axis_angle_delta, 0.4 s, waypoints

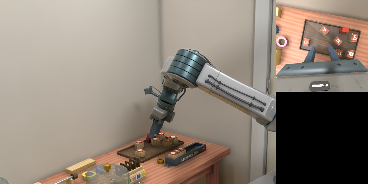R 657 48 83, 36 15 -92, 39 -92 0, 41. Camera -575 1154 686, 74 -62 -25, -65 -76 -3

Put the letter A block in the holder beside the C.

position: 4.1 1.1 -0.1; rotation: 0.03 -0.11 -0.99 25.9
